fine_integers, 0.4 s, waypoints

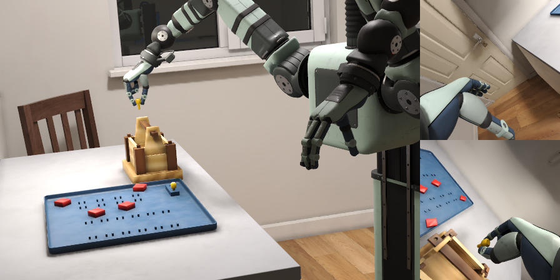R 339 -634 230, -1 1 -100, 97 -26 -1, 4, tips 13 27 104, 14 49 105, 5 38 53, -8 36 47. L 437 352 266, 0 0 -100, -100 0 0, 81, tips 13 10 103, 18 -89 104, 3 -89 105, -11 -90 102. Base. Camera 1144 1218 554, -48 -85 -22, -86 50 -7
33855,-63407,23043,-24827,-19016,54,357,1256,2692,10431,1386,4853,10538,534,3766,5314,-835,3574,4677,43691,35151,26620,22200,-22201,-12,8060,1262,1028,10332,1774,-8899,10427,336,-8948,10526,-1055,-9014,10208,0,0,0

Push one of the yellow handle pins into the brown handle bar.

30138,-72712,22456,-24858,-19040,103,0,1451,3836,10043,1536,3782,10161,533,3765,5300,-833,3577,4669,43690,35139,26623,22207,-22203,-25,8060,1262,1028,10332,1774,-8899,10427,336,-8948,10526,-1055,-9013,10208,-1,1,2
